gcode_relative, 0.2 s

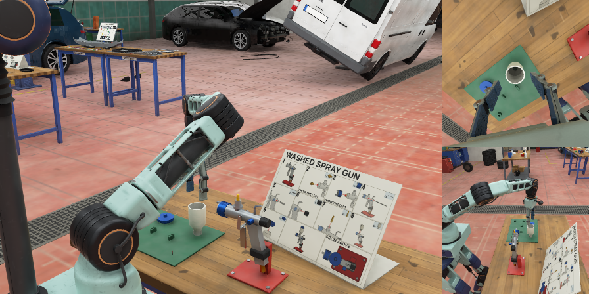R 562 219 157, -1 0 -100, -36 -93 1, 76. Base. Camera -471 -679 743, 75 58 -31, 61 -79 0

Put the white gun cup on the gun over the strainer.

G91 G1 X0.5 Y2.3 Z-10.5 A-0.1 B-0.1 C7.9 S76.4
